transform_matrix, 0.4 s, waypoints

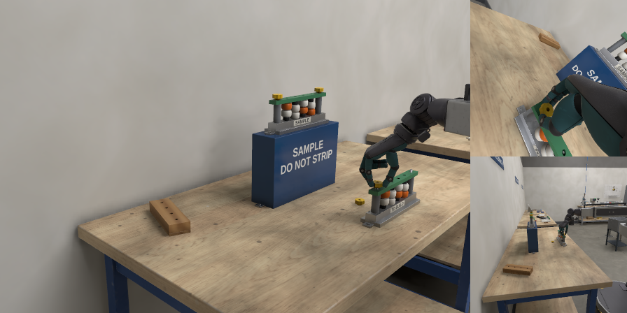R 665 -79 121, -1 -1 -100, 76 65 -1, 21, tips 15 30 121, 24 64 122, 6 67 123, -8 30 74, -17 31 65. Base. Camera -78 921 526, 79 -55 -27, -58 -82 0
matrix: -0.648 0.762 -0.011 0.665 0.762 0.647 -0.007 -0.079 0.002 -0.013 -1.000 0.121; gripper: 0.021; thumb: 0.015 0.030 0.121; index: 0.024 0.064 0.122; middle: 0.006 0.067 0.123; ring: -0.008 0.030 0.074; little: -0.017 0.031 0.065
base: 0.000 0.000 0.000

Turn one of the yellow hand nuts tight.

matrix: 0.165 0.986 -0.002 0.667 0.986 -0.165 -0.003 -0.077 -0.003 -0.002 -1.000 0.122; gripper: 0.005; thumb: 0.017 0.051 0.113; index: 0.022 0.052 0.119; middle: 0.005 0.052 0.118; ring: -0.008 0.029 0.068; little: -0.016 0.030 0.060
